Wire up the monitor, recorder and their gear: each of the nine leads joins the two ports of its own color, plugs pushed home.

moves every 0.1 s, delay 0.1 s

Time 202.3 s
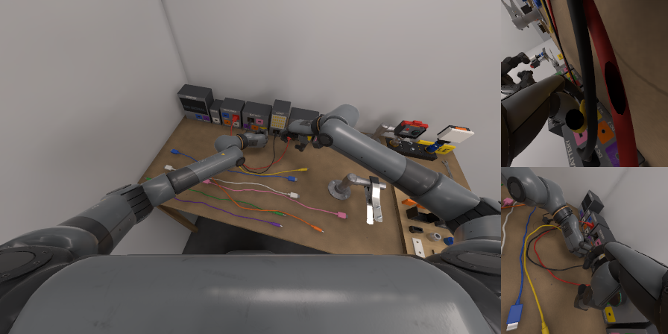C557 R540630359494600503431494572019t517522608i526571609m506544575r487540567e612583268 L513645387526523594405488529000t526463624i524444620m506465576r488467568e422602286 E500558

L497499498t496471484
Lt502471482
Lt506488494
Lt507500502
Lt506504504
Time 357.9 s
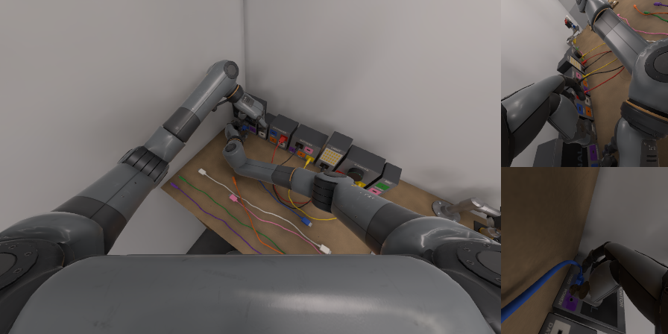C557 R490644393556536575421495562015t526520623i525567619m506535576r488533568e551599293 L504623372514598511407509537024t517482607i527425609m506457574r487460567e434587303 E500558

Rt499504501i500500502
R500499500i500497502
Ri500498502 L500500500
hold
Ri500502502
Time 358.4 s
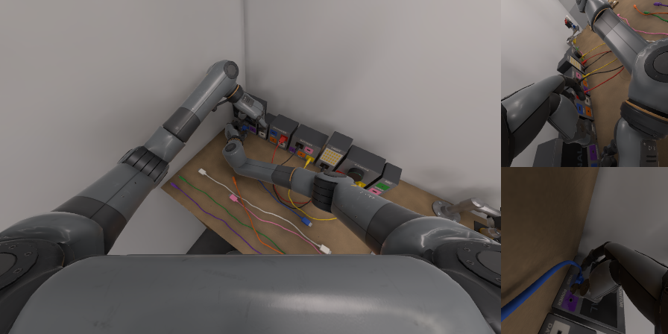C557 R490644393556536575421495562013t525524624i526572623m506535576r488533568e551599293 L504623372514598511407509537024t517482607i527425609m506457574r487460567e434587303 E500558

R501500500 Lt508493501i500503502m500504499r500503499
Lt509487500
L501500500t507486499i499503501m500504499r500503499
Lt503487498i499504501m500503499r500503499
Lt501491499m500503500r500503500
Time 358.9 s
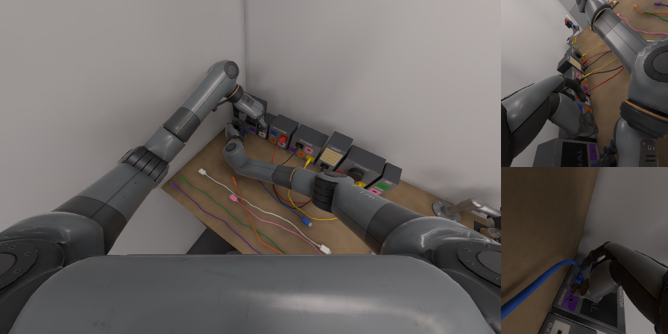C557 R490644393556536575421495562014t525524624i526574625m506535576r488533568e551599293 L504623372514598511407509537009t525470607i526428611m506461573r487463566e434587303 E500558

Li500504501m500502501
Lt501498501i500504501m500502502r500502501
Lt500500503r500502502
Lt500501504i500504501m500501502
Lt500502505i500504501
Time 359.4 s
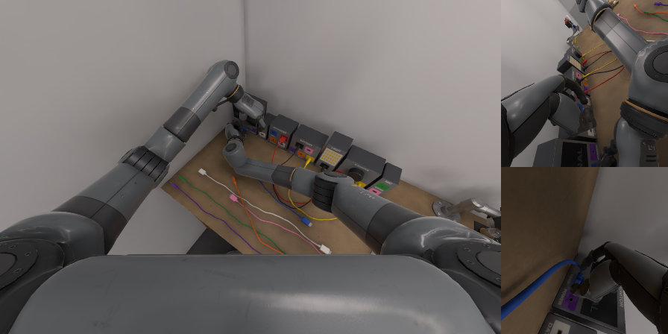C557 R490644393556536575421495562014t525524624i526574625m506535576r488533568e551599293 L504623372514598511407509537000t526463609i526434612m506464575r488467567e434587303 E500558

Lt500502505i500504501m500501501
Lt500502504i500504501
Lt500501503
R499499498 Lt500501503i500502501
R495497493 Lt500501502i500500501
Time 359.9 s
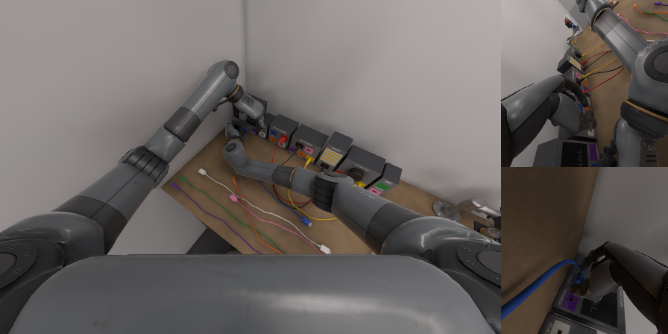C557 R490644393556536575421495562014t525524624i526574625m506535576r488533568e551599293 L504623372514598511407509537000t526466615i525440614m506465576r488467568e434587303 E500558

R491492487 Lt500502502i500499501
R484480478 Lt500502502i500499502
R481469472 Li500499502
R481465473e503501500 Lt500501502i500499502
R485469478e501499501 Lt500501502i500498502
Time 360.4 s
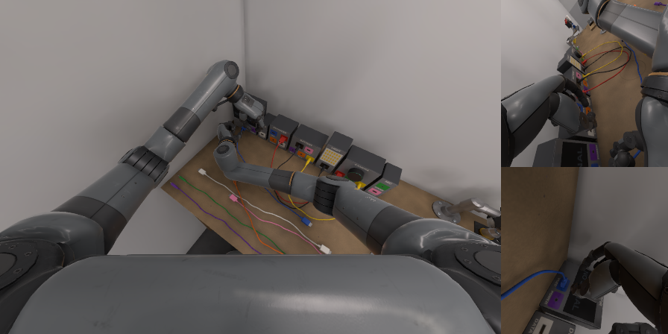C557 R482634382556536575421495561014t525524624i526574625m506535576r488533568e552601291 L504623372514598511407509537000t526468618i525439617m506465576r488467568e434587303 E500558

R492481488 Li500498502
R496491495 Lt499503502i500498502
Lt499504503i500497502
Lt499505503
Lt499505503i500497502
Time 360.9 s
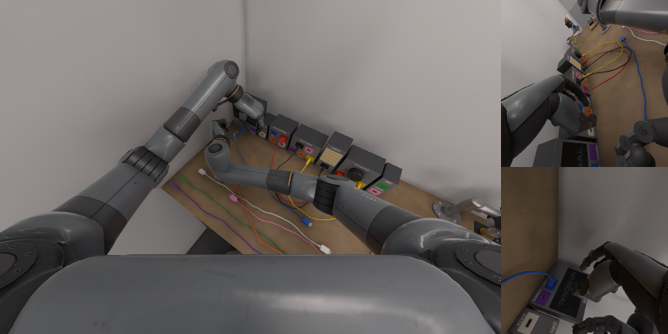C557 R479627378556536575421495562014t525524624i526574625m506535576r488533568e552601292 L504623372514598511407509537006t525473623i525435620m506465576r488467568e434587303 E500558

Lt500503501
L500499499i500498501
R500496500e501496500 L500495500i500497501e500496500
R500489500e501489500 L500489500e500489500
R500481499e501482500 L500482500i500498501e500482500
R500476499e501479500 L500476499i500499501e500479500
R500475500e501479500 L500474499i500499501e500478501
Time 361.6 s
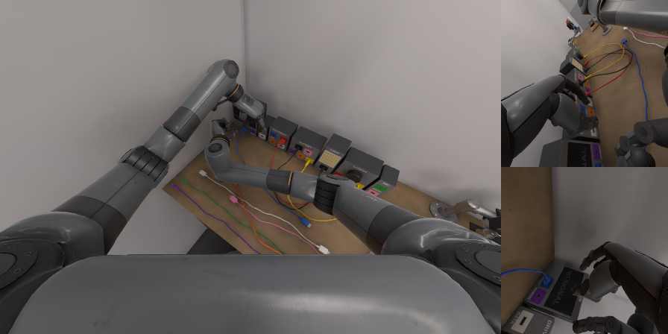C557 R479626377556536575421495562014t525524624i526574625m506535576r488533568e553601292 L504622372514598511407509537011t525476624i526430622m506465576r488467568e434587302 E500558

R500477500e501480500 L500477500i500498501e500479501
R500479500e501480500 L500480500i500498501e500480500
R500481500e501480500 L500481500i500498501e500480500
R500481500e500480500 L500480500i500498501e500480500
R500481500e500481500 L500481500i500498501e500480500
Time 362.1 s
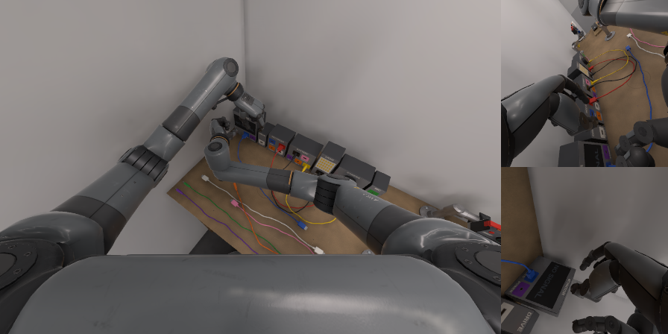C557 R479625377556536575421495562014t525524624i526574625m506535576r488533568e553601292 L504621372514598511407509537013t525476624i526427624m506465576r488467568e434586303 E500558

R500480500e500481500 L500481499e500481500
R500482500e501481499 L500482499e500481499
R500487499e500481499 L500487500e501482499
R500495499e500489499
hold
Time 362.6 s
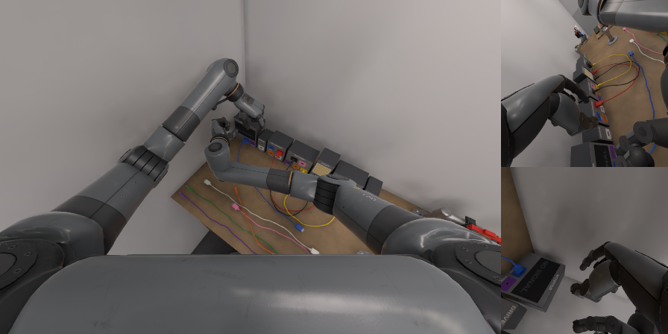C557 R479626377556536575421495562014t525524624i526574625m506535576r488533568e553601292 L504622372514598511407509537014t525476624i526425625m506465576r488467568e434587303 E500558

hold
hold
hold
B500500498
B500500488
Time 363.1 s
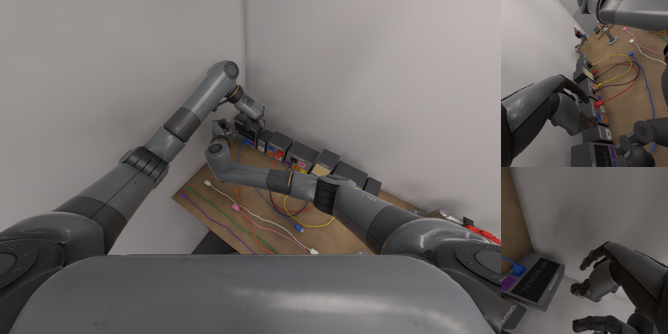C557 R479627377556536575421495562014t525524624i526574625m506535576r488533568e553601292 L504623372514598511407509537014t525476624i526425625m506465576r488467568e434587302 E500558

L500499500 B500500471
B499500454
R503500501 L504500500 B499500448
B500500453
B500500468
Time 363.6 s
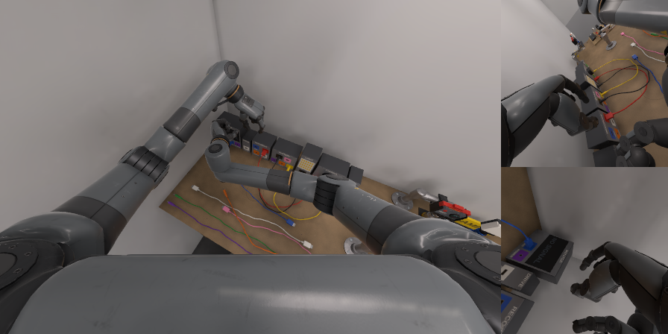C557 R479627378556536575421495562014t525524624i526574625m506535576r488533568e551601292 L505623372514598511408509537014t525476624i526425625m506465576r488467568e433587301 E500558

L497499500
R495500499 L494499500500500499500
hold
hold
R502499500
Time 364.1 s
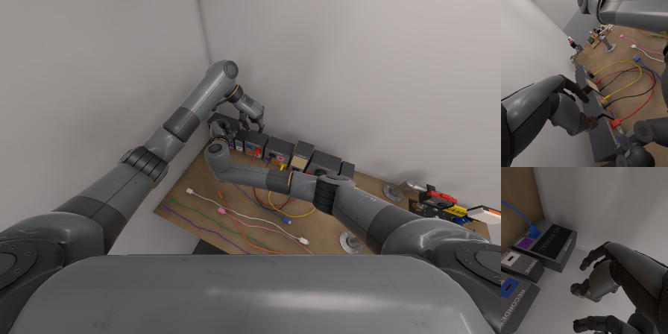C557 R479627378556536575421495562014t525524624i526574625m506535576r488533568e553601292 L504623372514598511408509537014t525476624i526425625m506465576r488467568e435587303 E500558

hold
hold
hold
hold
hold
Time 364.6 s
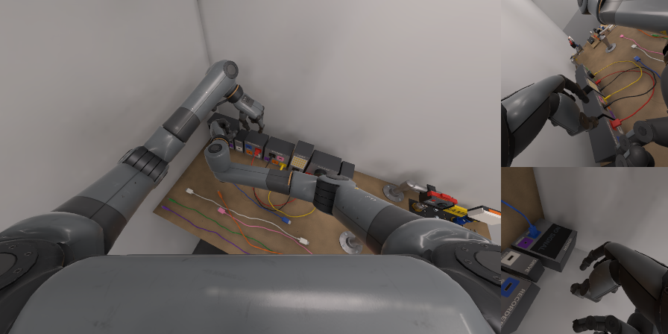C557 R479627378556536575421495562014t525524624i526574625m506535576r488533568e552601292 L504623372514598511408509537014t525476624i526425625m506465576r488467568e434587303 E500558

R505502494500503503500t495487499i501512496m500509499r499507499
R510505487500506506500t493486493i501506488
R517509477499511511500t494492484i501501485m500507499
R522512468499516515500t497499485i500494489
R527514463499519517500t498504490i499491495
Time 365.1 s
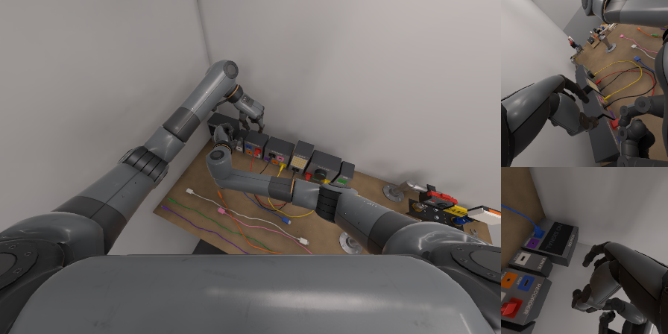C557 R484630370560544567431486571030t518515614i527578612m506544575r487540567e554604287 L504623372514598511408509537014t525476624i526425625m506465576r488467568e434587302 E500558

R530516460499521519500t499508497i500497499
R532517459498522520500t500503499i500495500e511519468
R532517458498522520500t500504499e512517466
R532516458499522520500i500497500
R532516458499522520500t500503500
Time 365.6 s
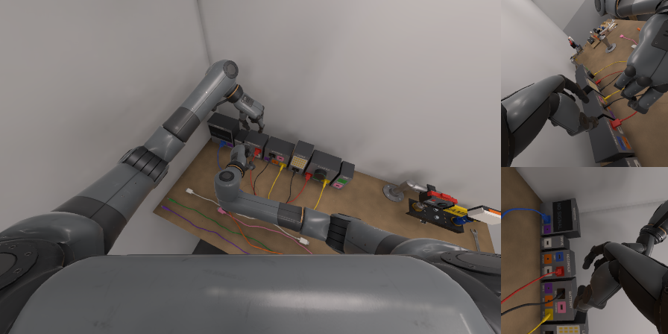C557 R501640347560568542471470591020t517521608i526570609m506544575r487540567e561615270 L504623372514598511408509537014t525476624i526425625m506465576r488467568e434587302 E500558

R533517458498522520500t500502499i499495498m500500499r500500499
R533518458498522519500t500500501i500500499m500500499r500500499
R533517459498522519500t500501500i500501500m500500501r500501500
R533517458498522520500t500500501m500500501r500500501e517501453
R534518458498522520500e519497452
